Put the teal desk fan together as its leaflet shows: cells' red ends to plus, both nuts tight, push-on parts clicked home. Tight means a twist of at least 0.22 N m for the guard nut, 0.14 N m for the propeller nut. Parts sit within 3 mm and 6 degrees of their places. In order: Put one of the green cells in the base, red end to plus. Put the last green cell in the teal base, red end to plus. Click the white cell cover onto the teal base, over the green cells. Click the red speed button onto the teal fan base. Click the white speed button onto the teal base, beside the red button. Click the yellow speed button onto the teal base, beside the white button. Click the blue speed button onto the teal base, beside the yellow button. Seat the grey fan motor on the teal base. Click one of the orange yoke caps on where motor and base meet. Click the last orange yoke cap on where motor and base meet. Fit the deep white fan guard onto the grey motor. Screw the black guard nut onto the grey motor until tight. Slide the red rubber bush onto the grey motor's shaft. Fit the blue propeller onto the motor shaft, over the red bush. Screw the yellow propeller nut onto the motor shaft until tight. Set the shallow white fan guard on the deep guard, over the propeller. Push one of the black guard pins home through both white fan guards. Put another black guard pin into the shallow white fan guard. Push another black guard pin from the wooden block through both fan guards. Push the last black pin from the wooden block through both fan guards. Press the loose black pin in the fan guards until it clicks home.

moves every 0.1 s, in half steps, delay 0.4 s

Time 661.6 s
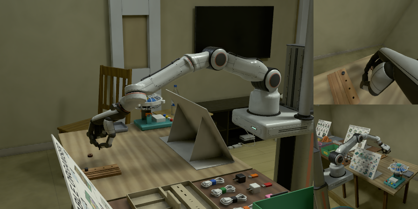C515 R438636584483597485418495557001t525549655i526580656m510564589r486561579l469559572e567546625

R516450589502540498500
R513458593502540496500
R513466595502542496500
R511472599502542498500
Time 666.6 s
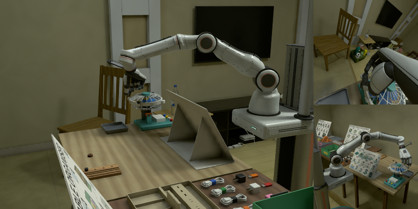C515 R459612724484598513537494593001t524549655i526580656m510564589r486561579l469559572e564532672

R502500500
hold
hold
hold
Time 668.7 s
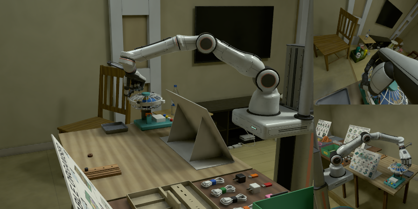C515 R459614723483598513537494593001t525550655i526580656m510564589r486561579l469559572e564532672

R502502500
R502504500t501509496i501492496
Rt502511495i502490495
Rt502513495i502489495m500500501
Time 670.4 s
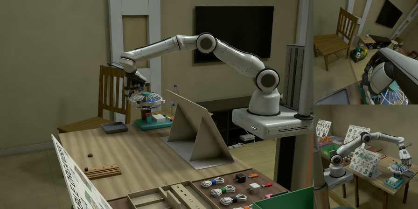C515 R460614724483598513537494593001t524550655i526580657m510564589r486561579l469559572e564532672

hold
hold
hold
R502500500
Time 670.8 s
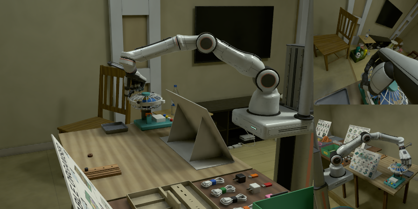C515 R460614724483598513537494593001t525550655i526580657m510564588r486561579l469559572e564532672

R502502500
R502504500
R502504500t501510495i501491496m500500501
R502504500t502512495i502490496
Rt502514494i502488494
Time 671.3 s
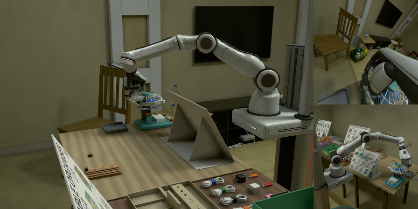C515 R460614724483598513537494593001t525549655i526580657m510564588r486561579l469559572e564532672

Rt502515493i502487493
Rt502517492i503485492
hold
hold
R502504500t503522489i504481489
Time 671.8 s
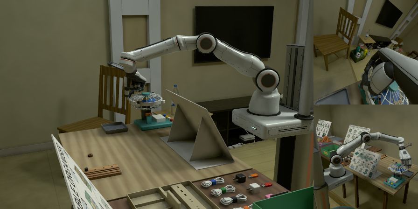C515 R460615724483598513537494593001t524549655i526579657m510564589r486561579l469559572e564532672

R502506500t503523488i504480488
hold
R502506500i504479488
hold
R502504500
hold
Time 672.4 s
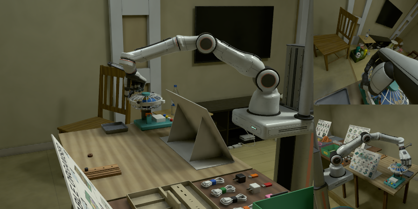C515 R460616724483598513537494593001t524550655i527580657m510564589r486561579l469559572e564532672

hold
hold
hold
R502506500
R502508500
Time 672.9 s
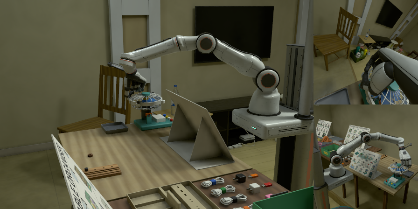C515 R460616724483598513537494593001t524550655i527579657m510564589r486561579l469559572e564532672

R502510500
R502510500
R502512500
hold
R502512500
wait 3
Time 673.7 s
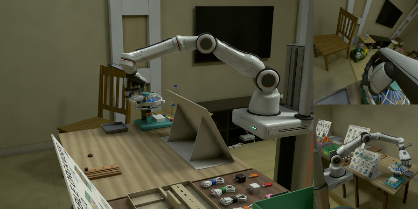C515 R460616724483598513537494593001t524550655i527580657m510564589r486561579l469559572e564533672

hold
hold
R502514500
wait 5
R502504500
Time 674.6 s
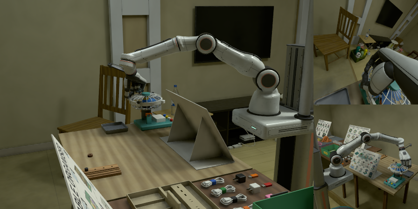C515 R460617724483598513537494593001t524550654i527580657m510564589r486561579l469559572e564533672

R502500500
R502496500
R504494500t505523488
Rt504521489i503481489m500500499
R502494498t503517491i502485491m500500498r499501499l500501499
Rt503513494i501489494
Ri502490494
Rt503515493i503488493m500500501l501499501
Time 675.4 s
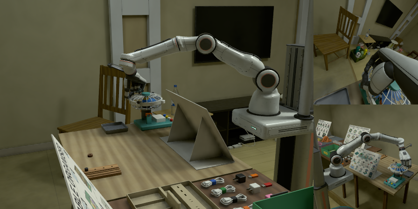C515 R460617724484598513537494593001t524550655i527579657m510564589r486561579l469559572e564533672

Rt503517492i503486492
Rt503519490i503483490
Rt503521489i503481489
Rt504523487i504480487
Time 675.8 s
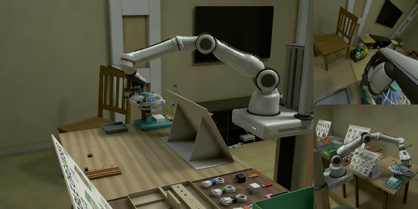C515 R460617724484598513537494593001t525549655i526579657m510564587r485562578l468560571e564533672

hold
R502498500t503518491i503484491
Rt501506497i501494497
Rt500499500i500501500l500500501
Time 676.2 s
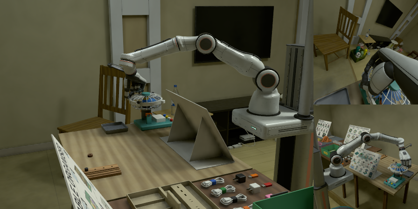C515 R460617724483598513537494593001t525550655i526579657m510564588r485562579l469559572e564533672

Rt500498500l500500501
Rt500498500i500502500l501500500
Rt500498500i500502500l501500500
Rt500495500i499507500m500499503r500499502l501499501
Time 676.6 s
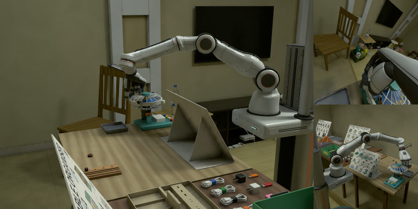C515 R460617724483598513537494593001t525549655i526579657m510564588r485562579l469559572e564533672

Rt500492499i499510499m500499508r501495505l500500504
R504498498t500495499m499499508r501496509l501498505
Rt500499500m499500509r500499506l501497508
Ri500501500m499500508r500500504
Rm500499507r500500503l500500504
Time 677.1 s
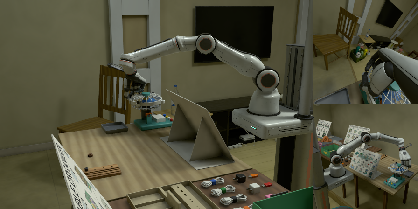C515 R460617724483598513537494593008t525545655i525585657m510563590r485561580l468559573e564533672

Rm500500503r500500503l501500502
R502490500m500500502r500500503l501500502
R504482500r500500503l501500502
R508472497m500500502r500500503l501500502
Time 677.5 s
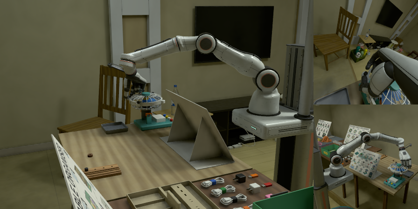C515 R460617724483598513537494593014t525542655i525592656m509562603r486558588l469556581e564533672

R512468495r500499502
R512468495l500499501
R512476495
R508490497
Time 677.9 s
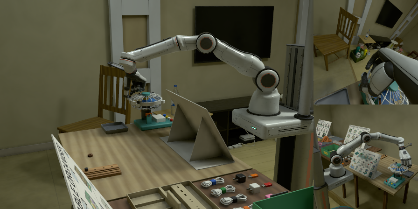C515 R460614724483598513537494593014t525542655i525592656m509562605r486558592l470556583e564532672

R504494498
hold
hold
R502488494500498500500
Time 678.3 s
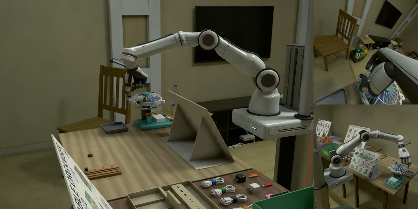C515 R462609723483598513537494593014t525542655i525592656m509562606r486557593l469555585e567528672

R499480484500496502500
R495472458502488502500
R491476433502480504500
R488480413502474506500
R487486405502472506500
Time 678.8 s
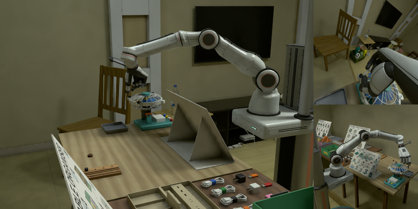C515 R462608722483598513536494593014t525542655i525592656m509562606r486557593l469555585e567527671

R485492401502470506500
R485496401500470506500
R485498401498470506500
R485498403498470506500
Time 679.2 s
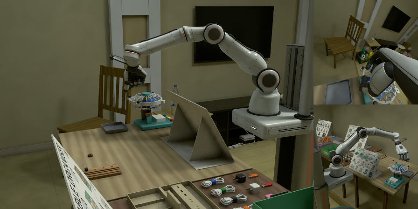C515 R459603704477597511518494598014t525542655i525592656m509562606r486557593l469555585e573519664

R483496403500468506500
R483498403499468508500
R483498403497470508500
R483498403496470506500
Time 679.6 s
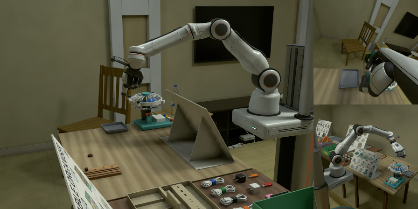C515 R455603685472596506499494600014t525542655i525592656m509562606r486557593l469555585e577515659

R483498403496468506500
R485498405496468506500
R483498405496468506500
R481500404495470508500
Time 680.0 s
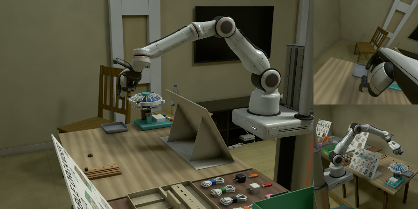C515 R451603663467594499476493597014t525542655i525592656m509562606r486557593l469555585e581512653

R481506404495470508500
R483512407496470506500
R481520408496470506500
R480528410494470506500
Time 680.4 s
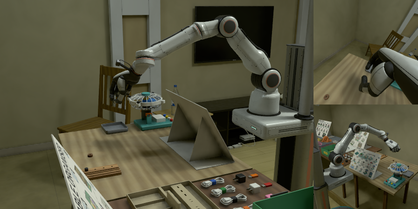C515 R446603638465593487452494588014t525542655i525592656m509562606r486557593l469555585e582512647

R482538414494472506500
R484548419494472506500
R483556425494474504500
R483564429496476504500
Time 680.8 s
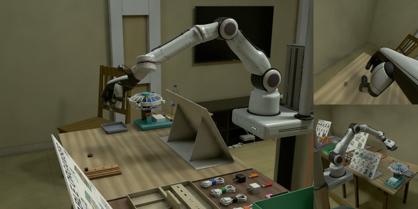C515 R442607619465591479436494577014t525542655i525592656m509562606r486557593l469555585e581514644

R483568431496478506500
R485568431494478506500
R483568433494478504500
R483566435494478504500
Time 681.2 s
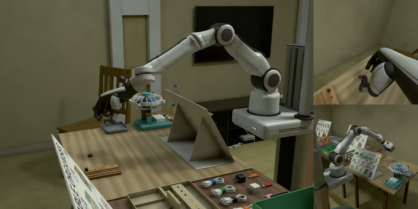C515 R438620599469590469421494561014t525542655i525592656m509562606r486557593l469555585e575523638

R485562437494480504500
R486554445496482504500
R489538461496486504500
R491522479496492502500
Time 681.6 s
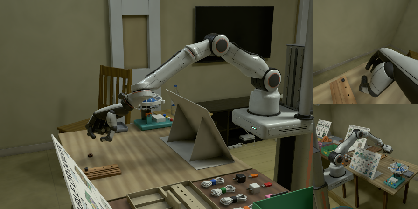C515 R435633585473588462413495549014t525542655i525592656m509562606r486557593l469555585e570532634

R494508494498498502500
hold
hold
hold
